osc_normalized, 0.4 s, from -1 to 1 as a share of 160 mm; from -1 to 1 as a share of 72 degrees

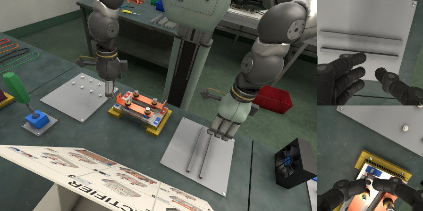R 558 -104 105, -1 0 -100, -85 -53 0, 7, tips 0 -15 129, 23 87 140, 0 10 130, -23 92 138. L 525 282 119, 0 -1 -100, -100 -5 0, 13, tips 0 16 145, 23 -15 146, 0 -15 147, -23 -15 147. Base. Camera 903 200 517, -66 -23 -72, -44 89 12

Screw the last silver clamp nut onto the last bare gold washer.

[-0.101, 0.311, -0.067, 0.000, 0.000, 0.228, 1.00, 0.000, 0.000, 0.000, 0.000, 0.000, 0.000, 0.000, 0.000, 0.000, 0.000, 0.000, 0.000, -0.001, 0.005, -0.001, 0.000, 0.000, 0.000, 0.77, 0.000, 0.000, 0.000, 0.000, 0.000, 0.000, 0.000, 0.000, 0.000, 0.000, 0.000, 0.000, 0.000, 0.000, 0.000]
